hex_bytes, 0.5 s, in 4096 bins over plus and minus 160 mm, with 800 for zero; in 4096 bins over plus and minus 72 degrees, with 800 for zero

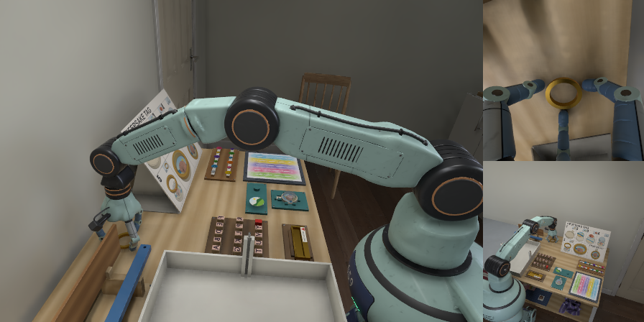R -278 599 620, -1 100 0, -67 -1 74, 65, tips 0 -40 142, 35 20 142, -35 20 142. Base. Camera 601, 3 48 87, 100 -6 0

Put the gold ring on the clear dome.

802802826800800800BB78008817B27BA7D67D98417D67D6800800800
